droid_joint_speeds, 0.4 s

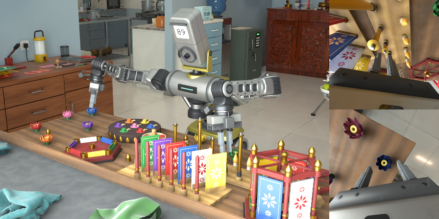R joints 142 96 -120 119 -95 108 -111, 327 -453 66, 14 -15 -98, -73 -68 0, 70. L joints 131 60 -126 73 -83 92 -110, 487 493 113, 10 19 -98, -89 45 -1, 17. Torso joints 224. Base. Camera 1665 1307 680, -70 -66 -29, -68 73 -1

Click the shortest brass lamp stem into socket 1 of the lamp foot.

[0.00, 0.00, 0.00, 0.00, 0.00, 0.00, 0.00, 0.36, -0.18, 0.08, 0.15, 0.05, -0.11, -0.04, 0.03, 0.85, -0.002, 0.000, 0.000, 0.000]
